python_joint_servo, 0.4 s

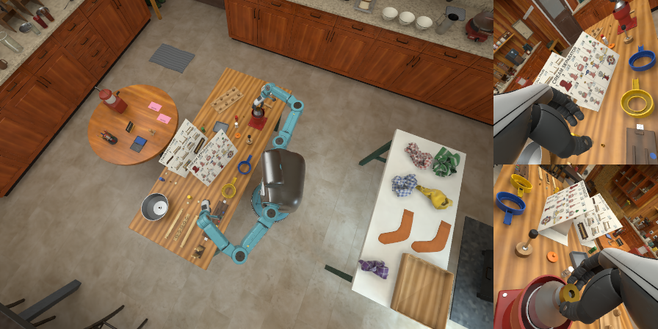R joints 85 112 -85 80 130 -71 -72, 278 -633 236, -1 -1 -100, 84 54 -1, 28, tips 15 24 124, 24 67 125, 6 68 125. L joints 102 66 -79 104 110 -71 -22, 475 262 337, 0 0 -100, -50 87 0, 28, tips 15 -26 124, 24 -68 125, 6 -68 125. Torso joints 316. Base. Camera 142 364 1762, 9 -30 -95, -98 -18 -3
right.servo_j([1.485, 1.954, -1.484, 1.402, 2.267, -1.237, -1.261])
right.gripper.move(0.028)
right.move_thumb(0.015, 0.024, 0.124)
right.move_index(0.024, 0.067, 0.125)
right.move_middle(0.006, 0.068, 0.125)
left.servo_j([1.789, 1.155, -1.374, 1.810, 1.918, -1.237, -0.379])
left.gripper.move(0.028)
left.move_thumb(0.015, -0.026, 0.124)
left.move_index(0.024, -0.068, 0.125)
left.move_middle(0.006, -0.068, 0.125)
torso.move(0.316)
base.move(0.000, 0.000, 0.000)

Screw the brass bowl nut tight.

right.servo_j([1.230, 2.174, -1.418, 1.814, 1.943, -0.661, -0.290])
right.gripper.move(0.011)
right.move_thumb(0.018, 0.044, 0.119)
right.move_index(0.023, 0.058, 0.123)
right.move_middle(0.006, 0.059, 0.122)
left.servo_j([1.790, 1.154, -1.374, 1.809, 1.918, -1.238, -0.378])
